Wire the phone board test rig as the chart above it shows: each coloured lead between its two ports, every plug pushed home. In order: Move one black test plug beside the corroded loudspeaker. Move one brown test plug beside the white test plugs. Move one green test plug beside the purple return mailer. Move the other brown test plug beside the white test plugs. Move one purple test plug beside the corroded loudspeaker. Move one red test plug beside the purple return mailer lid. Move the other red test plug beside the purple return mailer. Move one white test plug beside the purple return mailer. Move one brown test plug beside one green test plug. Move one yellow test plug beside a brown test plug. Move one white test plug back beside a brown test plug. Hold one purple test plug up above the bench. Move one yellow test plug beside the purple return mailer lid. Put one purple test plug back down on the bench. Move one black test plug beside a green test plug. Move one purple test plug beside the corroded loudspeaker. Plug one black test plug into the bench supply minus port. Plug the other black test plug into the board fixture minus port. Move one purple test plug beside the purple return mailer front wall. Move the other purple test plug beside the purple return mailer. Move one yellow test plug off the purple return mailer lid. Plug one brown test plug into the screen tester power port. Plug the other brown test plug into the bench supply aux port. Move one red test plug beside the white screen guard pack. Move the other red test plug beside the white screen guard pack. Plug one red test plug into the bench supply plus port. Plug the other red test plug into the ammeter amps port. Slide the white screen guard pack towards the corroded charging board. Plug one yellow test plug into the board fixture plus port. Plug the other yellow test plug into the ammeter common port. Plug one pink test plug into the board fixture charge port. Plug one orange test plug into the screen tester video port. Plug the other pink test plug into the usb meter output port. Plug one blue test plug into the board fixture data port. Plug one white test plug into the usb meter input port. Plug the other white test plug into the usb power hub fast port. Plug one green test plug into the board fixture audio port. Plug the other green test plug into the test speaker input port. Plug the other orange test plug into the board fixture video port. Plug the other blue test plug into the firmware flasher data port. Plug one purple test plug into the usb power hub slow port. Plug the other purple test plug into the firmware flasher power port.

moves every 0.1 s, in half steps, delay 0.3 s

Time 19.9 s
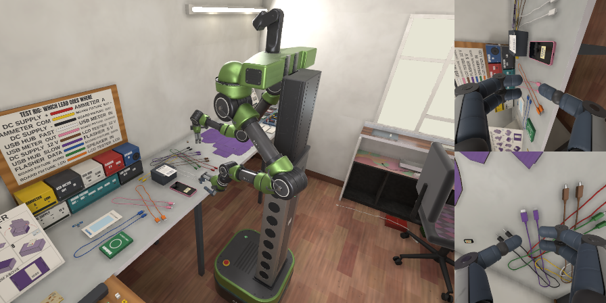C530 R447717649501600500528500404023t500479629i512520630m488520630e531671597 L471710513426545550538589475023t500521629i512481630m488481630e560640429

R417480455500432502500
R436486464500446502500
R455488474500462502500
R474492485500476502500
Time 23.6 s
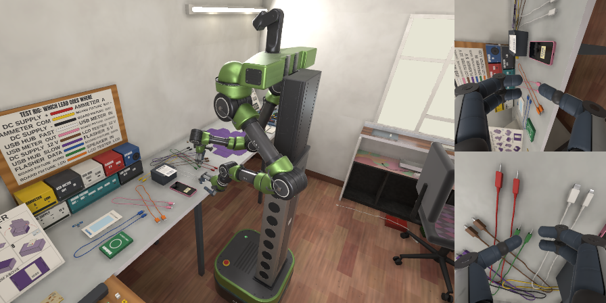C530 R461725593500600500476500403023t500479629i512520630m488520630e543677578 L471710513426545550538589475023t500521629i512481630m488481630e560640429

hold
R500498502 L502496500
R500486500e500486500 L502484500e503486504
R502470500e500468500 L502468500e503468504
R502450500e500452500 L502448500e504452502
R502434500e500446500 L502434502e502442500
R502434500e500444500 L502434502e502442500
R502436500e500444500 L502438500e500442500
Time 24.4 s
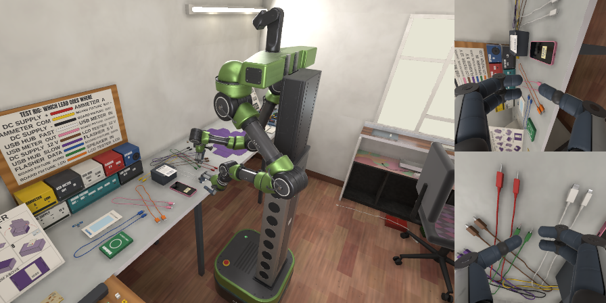C530 R461724593500600500476500403023t500479629i512520630m488520630e543676578 L471709513426545550538589475023t500521629i512481630m488481630e561638429

R502442500e500444500 L502442500e500444500
R502444502e500444500 L502444500e500444500
R502444502e500444500 L502444500e500444500
R502446502e500444500 L502446500e500446500
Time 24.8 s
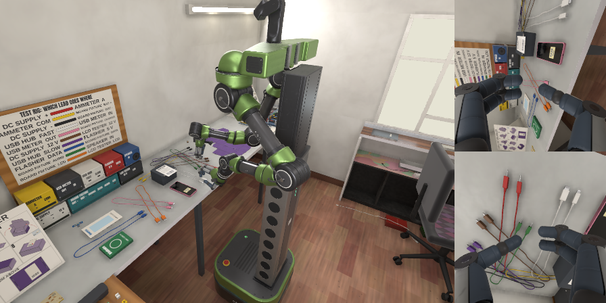C530 R461713593500600500476500403023t500479629i512520630m488520630e543667578 L472697513426545550538589475023t500521629i512481630m488481630e561629429

R502450500e500446500 L502450500e498448502
R502462500e502448500 L502460502e498454502
R500476500
hold
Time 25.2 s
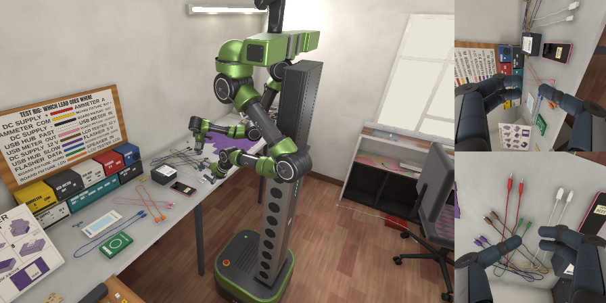C530 R461705593500600500476500403023t500479629i512520630m488520630e543658578 L472690513426545550538589475023t500521629i512481630m488481630e561620429

hold
R502498500
Le509498507
L502498500e511498509
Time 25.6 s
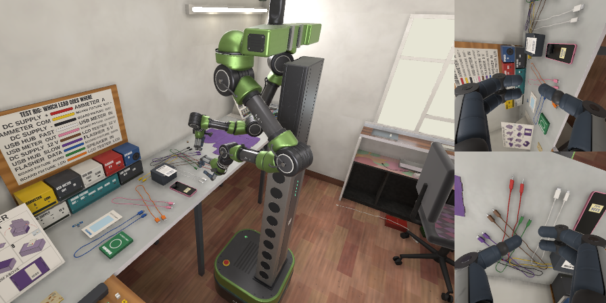C530 R461699593500600500476500403023t500479629i512520630m488520630e543651578 L472684513426545550538589475023t500521629i512481630m488481630e560614428

hold
hold
hold
B501497504
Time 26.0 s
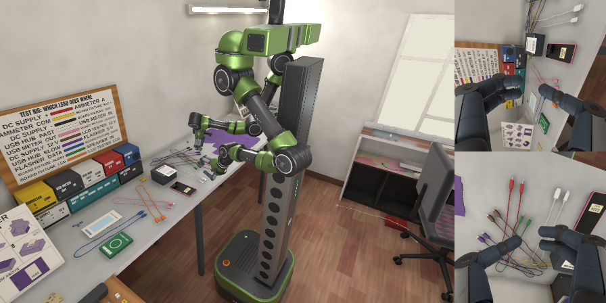C530 R461699593500600500476500403023t500479629i512520630m488520630e543651578 L471684513426545550538589475023t500521629i512481630m488481630e559614428

B505491515
B511482530
B516473545
B521465557
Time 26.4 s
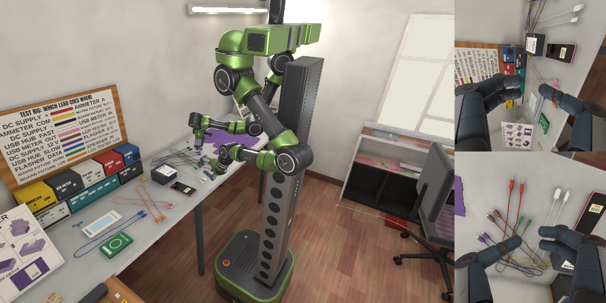C530 R461699593500600500476500403023t500479629i512520630m488520630e543651578 L472684513426545550538589475023t500521629i512481630m488481630e561614430

B524460566
B527457572
B528456575
B528456574
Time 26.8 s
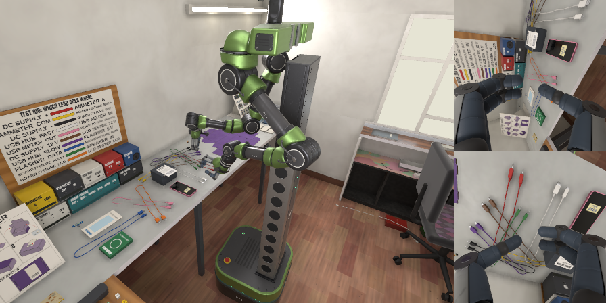C530 R455698593500600501486501401023t500479629i512520630m488520630e537651588 L473684513422545542540589479023t500521629i512481630m488481630e572614442

B525459569
B522464562
B518470551
B514477538
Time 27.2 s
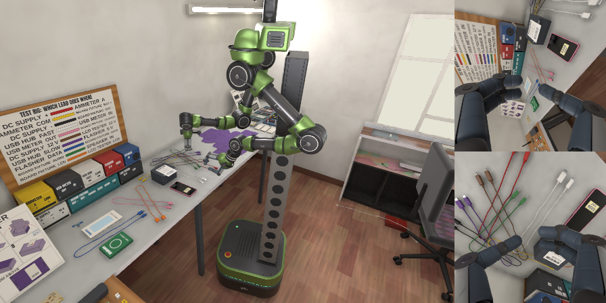C530 R441699592500600500510500400023t500479629i512520630m488520630e523651604 L477683519414545522544589489023t500521629i512481630m488481630e589614470

B508486523
B503494510
hold
hold
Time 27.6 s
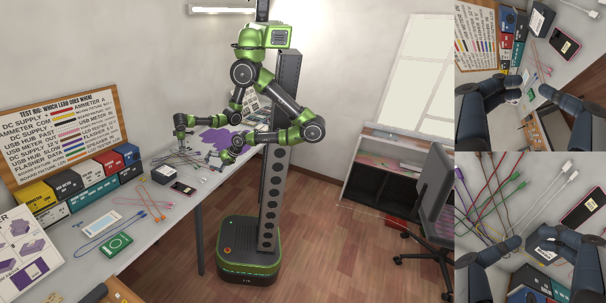C530 R431699589500600500525500403023t500479629i512520630m488520630e511651614 L478683523411545509545589496023t500521629i512481630m488481630e597614491

hold
hold
hold
hold
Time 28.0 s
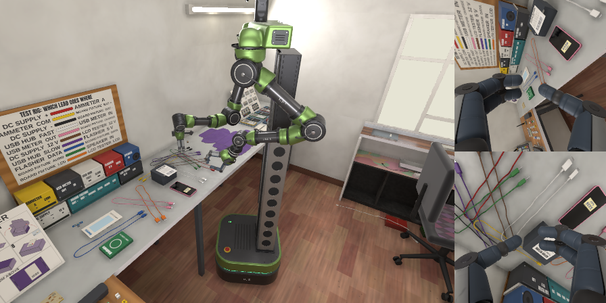C530 R431699588500600500526500404023t500479629i512520630m488520630e509651615 L479684522411545507545589497023t500521629i512481630m488481630e597614493

hold
hold
hold
R503502510498512502500t500501500
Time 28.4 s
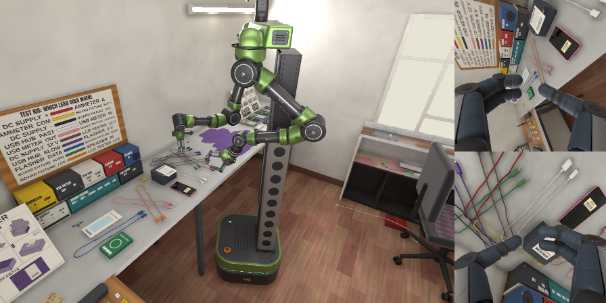C530 R431699588500600500526500404023t500479629i512520630m488520630e509651615 L479684523411545507545589497023t500521629i512481630m488481630e597614493

R501506522496524503500t500503498i500498499m500498499
R501514542493538505500t500502500i500499500m500499500
R499520558493546505500t500504498i500497499m500497499
R498526576491554509500t500506497i500495498m500495498
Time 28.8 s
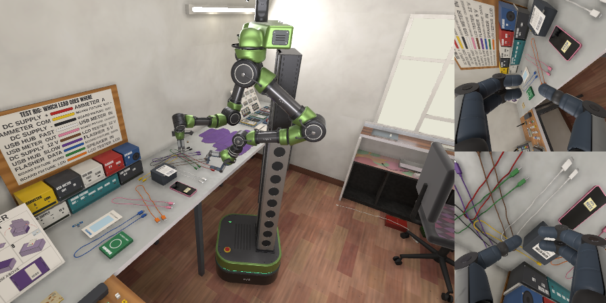C530 R431699588500600500526500404023t500479629i512520630m488520630e509651615 L479684523411545507545589497023t500521629i512481630m488481630e597614493

R497530588491560511500t500499501i500500501m500500501
R496532596488566515500
R495534598488570517500
R497534598486574516500
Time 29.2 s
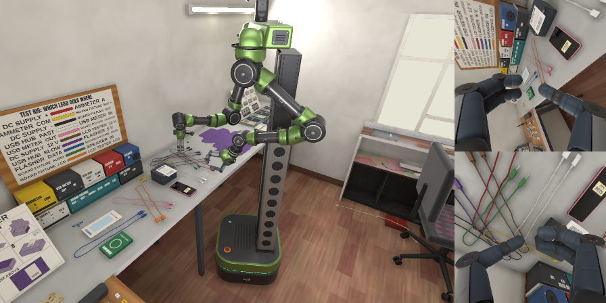C530 R430702596496600497502497400016t500484627i512517630m488517630e510652618 L479684523411545507545589496023t500521629i512481630m488481630e597614492

R502534597484578516500
R502534595484584516500
R504532591484588516500
R503534589484590514500
